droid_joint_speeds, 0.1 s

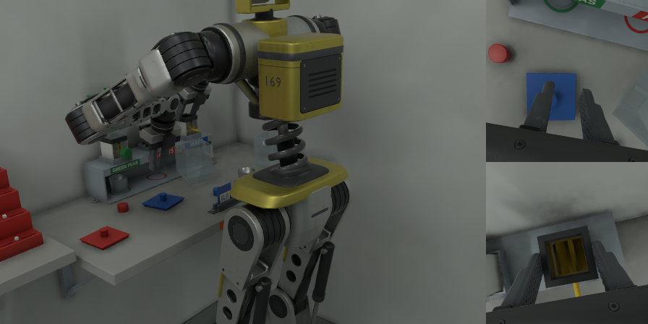R joints 72 37 -82 83 55 -63 46, 610 -187 186, 50 5 -86, 9 -100 0, 57. L joints 57 25 -81 103 43 -88 82, 434 59 113, 29 3 -96, 10 -100 0, 30. Torso joints 462. Base. Camera -812 870 610, 70 -64 -32, -69 -73 -4

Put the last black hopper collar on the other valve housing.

[0.04, 0.08, 0.03, 0.16, 0.02, -0.09, 0.04, 0.35, -0.14, 0.09, -0.13, 0.52, -0.29, -0.20, 0.30, 0.72, 0.000, 0.000, 0.000, 0.00]
